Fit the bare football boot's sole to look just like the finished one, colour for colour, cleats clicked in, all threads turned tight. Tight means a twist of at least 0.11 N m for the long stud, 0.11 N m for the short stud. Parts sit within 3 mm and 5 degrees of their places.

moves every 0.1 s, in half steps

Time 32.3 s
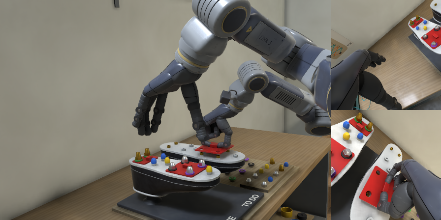C512 R531584490500600500420500560010t517528607i519563608m506545563r490542556l478542551e613570505 L502546405500600500577500437096t515512623i521394624m504394625r487393622l472396602e567516440

R503510500
R503514500
R501512501
R500510500
R501508499
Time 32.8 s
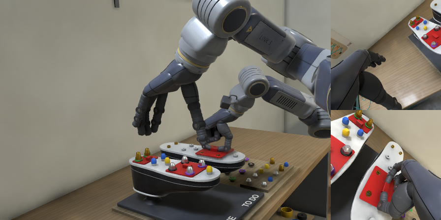C512 R531587491500600500421500561010t517528607i519563608m506545563r490542556l478542551e615572505 L502546405500600500577500437096t515512623i521394624m504394625r487393622l472396602e567516440

R501504499
hold
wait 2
Rt500506497i501490495r500501500
Rt500502499i500496499r500501500
Rt500499500i500501500r500499500
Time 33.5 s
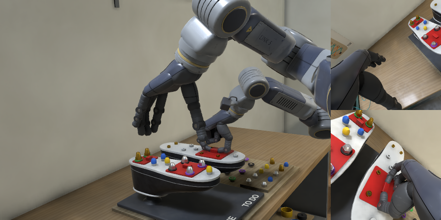C512 R531588491500600500421499561010t518528607i519563609m506545563r490543556l478542551e615572505 L502546405500600500577500437096t515512623i521394624m504394625r487393622l472396602e567516440

Rt500498500i500502500r500499500
Rt500496501i500503500
Rt500495501i500504500
Rt499495499i498507499m500499505r500500503l500498503
Rt499496499i498505499m500500506r500499504l500499503
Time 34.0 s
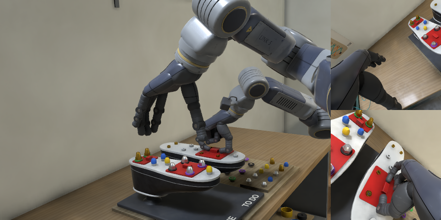C512 R531588491500600500421500561019t517522607i518570608m506544566r490542558l478541552e615572505 L502546405500600500577500437096t515512623i521394624m504394625r487393622l472396602e567516440

Ri498502500m500500506r500499507l501498506
Rt500501500i499500500m500500506l501499503
R501496499t500502500i500499500m500499505r500499504
R503488511r500500502l500500502
R507480531r500500502
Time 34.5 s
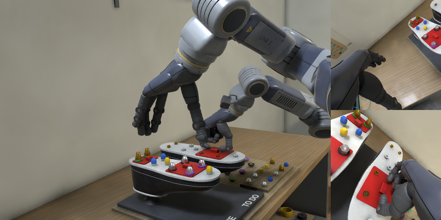C512 R531586493500600501421499561019t517523607i517570608m506543574r490540564l478539557e615572505 L502546405500600500577500437096t515512623i521394624m504394625r487393622l472396602e567516440

R511488562r500500502
R514504589l500500502e542496517
R517518603e549500515
R519524607500498500500e546504509
R519528607l501500501e540504507
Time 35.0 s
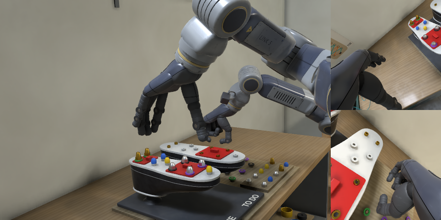C512 R535590519500600500420500561018t517523607i517570608m506543574r490540566l478539559e626571508 L502546405500600500577500437096t515512623i521394624m504394625r487393622l472396602e567516440

R517530605e531500504
R516534604e524498503
R516536604e517496505
R517536603501498501500
R516538601
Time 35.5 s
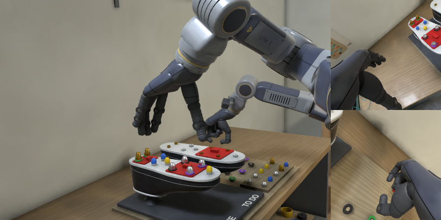C512 R539600548500600500420500560018t517523607i517570608m506543574r490540566l479539560e632571510 L502546405500600500577500437096t515512623i521394624m504394625r487393622l472396602e567516440

R516542601
R516544598500500500500
R514544591
R512544582501498501500
R510542558
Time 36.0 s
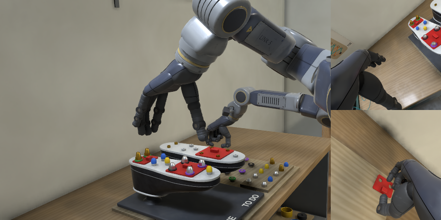C512 R544612574500600499419500559018t517523607i517570608m506543574r490540566l479539560e627567512 L502546405500600500577500437096t515512623i521394624m504394625r487393622l472396602e567516440

R504534534
R500518511
R500502500
hold
hold
hold
